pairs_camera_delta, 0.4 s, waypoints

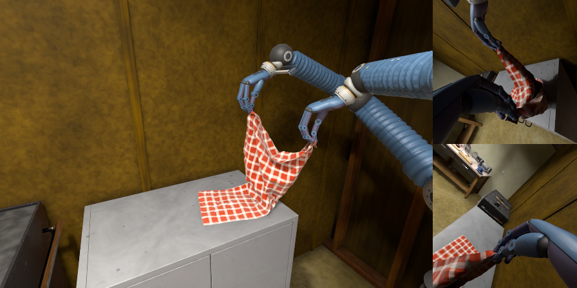R 129 -134 876, -14 95 27, -94 -4 -35, 0, tips 14 32 144, 23 44 143, 6 46 142, -10 41 138. L 324 -21 772, -12 93 36, 97 19 -18, 1, tips 14 -29 144, 24 -45 143, 5 -45 143, -10 -42 138. Camera 1455, -1 -94 -33

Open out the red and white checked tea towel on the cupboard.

R: position x=+16 y=-23 z=+18 rotation rx=+0.3 ry=+0.3 rz=+0.0 thumb thumb_x=+2 thumb_y=+15 thumb_z=-1 index index_x=-3 index_y=-9 index_z=-4 middle middle_x=+0 middle_y=-4 middle_z=-2 ring ring_x=+0 ring_y=+0 ring_z=-1 | L: position x=+0 y=+0 z=+0 rotation rx=+0.0 ry=-0.1 rz=+0.0 grip=-1 thumb thumb_x=+1 thumb_y=-16 thumb_z=-1 index index_x=-2 index_y=+7 index_z=-3 middle middle_x=+0 middle_y=+6 middle_z=-3 ring ring_x=+0 ring_y=+0 ring_z=+0
